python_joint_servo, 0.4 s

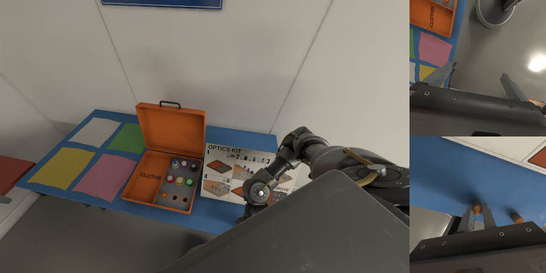R joints 46 42 -119 124 -49 -58 -15, 173 -264 28, 0 0 -100, -13 -99 0, 21. L joints 148 51 -131 139 -70 27 -130, 361 340 475, 0 0 -100, -87 50 0, 110. Torso joints 918. Base. Head -26 49. Camera 120 -34 811, 59 -29 -75, -43 -90 0
right.servo_j([0.796, 0.735, -2.081, 2.156, -0.856, -1.017, -0.258])
right.gripper.move(0.021)
left.servo_j([2.575, 0.889, -2.283, 2.424, -1.214, 0.477, -2.263])
left.gripper.move(0.110)
torso.move(0.918)
base.move(0.000, 0.000, 0.000)
head.move(-0.450, 0.851)

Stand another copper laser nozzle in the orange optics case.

right.servo_j([0.804, 0.731, -2.082, 2.167, -0.879, -1.018, -0.232])
right.gripper.move(0.015)
